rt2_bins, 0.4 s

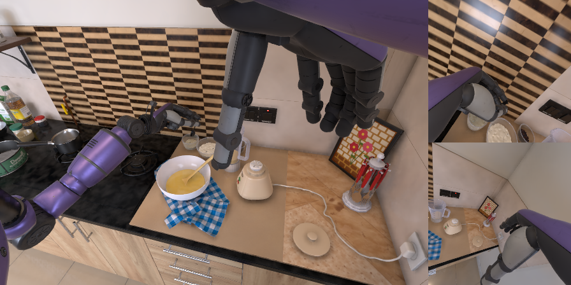R 554 99 598, 0 0 -100, 100 0 0, 168, tips 26 -19 216, 37 182 218, 7 183 219, -22 184 213, -49 181 180. L 699 799 182, 84 -28 -47, -31 -95 0, 7, tips 27 -62 218, 42 -96 219, 12 -95 219, -18 -75 98, -39 -73 89. Camera 330 -118 823, 36 70 -63, 87 -49 -5

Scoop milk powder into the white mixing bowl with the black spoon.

0 128 128 128 128 128 128 0 128 128 128 128 128 128 128 128 128 128 128 128 128 128 128 131 153 114 125 120 149 255 128 128 128 128 128 128 128 128 128 128 128 128 128 128 128
